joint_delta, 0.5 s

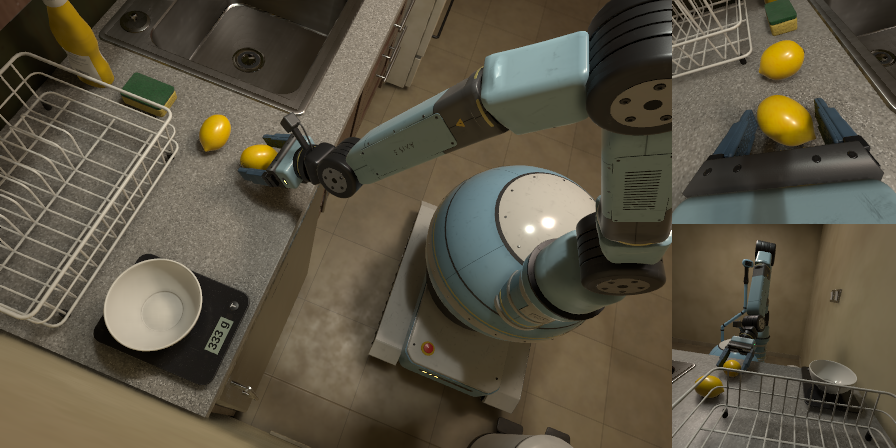R joints 77 27 -5 121 -152 26 -15, 226 -711 942, -10 -82 -56, -99 12 1, 81. Camera 660 -472 1734, -42 -5 -91, -36 93 11

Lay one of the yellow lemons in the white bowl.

R500501500500500500500491
